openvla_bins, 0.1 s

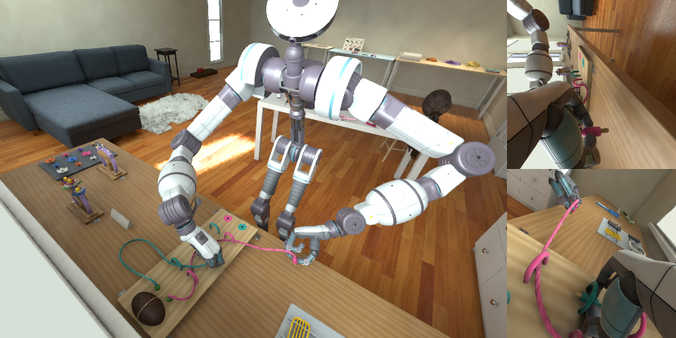R -162 346 859, -5 81 59, 82 37 -44, 5, tips 23 38 133, 27 72 136, 9 55 78. L 145 335 842, -50 84 -23, 83 37 -42, 3, tips 23 -40 134, 27 -72 136, 9 -55 82. Base. Camera 813, 5 -81 -59

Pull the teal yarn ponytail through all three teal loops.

128 123 124 128 128 128 17 128 126 128 128 130 128 128 128 128 128 128 128 128 128 128 0 128 128 128 128 128 128 128 128 128 128 128 128
